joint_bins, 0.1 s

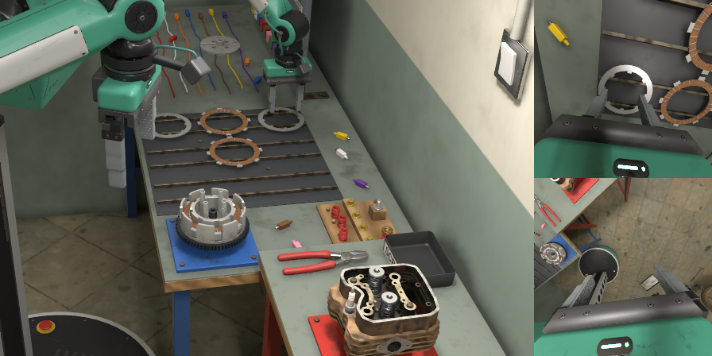R joints 156 82 -132 123 -70 105 -139, 394 -423 503, 0 0 -100, 0 -100 0, 110. L joints 63 77 -103 93 -100 51 -45, 445 551 50, 1 -1 -100, -91 -41 0, 56. Torso joints 769. Base. Camera 728 -1354 1138, -14 82 -56, 98 20 5

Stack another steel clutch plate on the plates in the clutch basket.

128 128 128 128 128 128 128 255 126 128 127 127 127 125 128 129 128 128 128 128
